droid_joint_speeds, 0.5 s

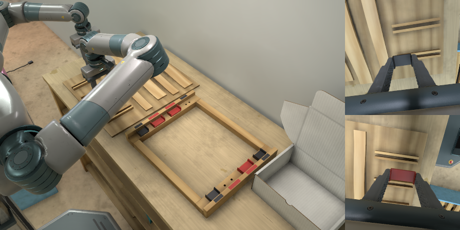R joints 105 -6 -104 100 -78 73 11, 450 160 128, 0 0 -100, -100 -1 0, 59. L joints 91 69 -91 114 -90 90 -44, 522 412 121, 0 0 -100, -100 -1 0, 44. Torso joints 724. Base. Camera 81 -837 1033, 40 57 -72, 79 -62 -5

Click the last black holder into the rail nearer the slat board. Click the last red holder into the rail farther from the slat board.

[0.04, 0.55, -0.10, 0.37, -0.09, -0.01, -0.20, 0.62, 0.03, -0.53, -0.04, -0.20, 0.02, -0.01, 0.35, 0.73, -0.001, 0.000, 0.000, 0.000]
